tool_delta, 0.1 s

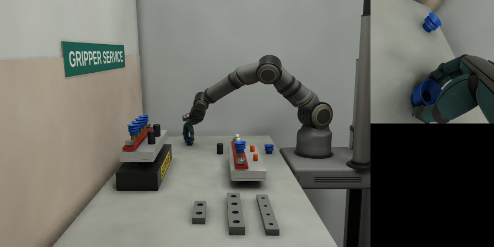R 7 391 1568, 0 100 0, -42 0 91, 31, tips 13 15 105, 20 60 106, 5 59 106. Base. Camera 413, -1 20 98, 100 3 0

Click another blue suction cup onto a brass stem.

R500500500500500500484t501510498i499496499m500496498 B500500500
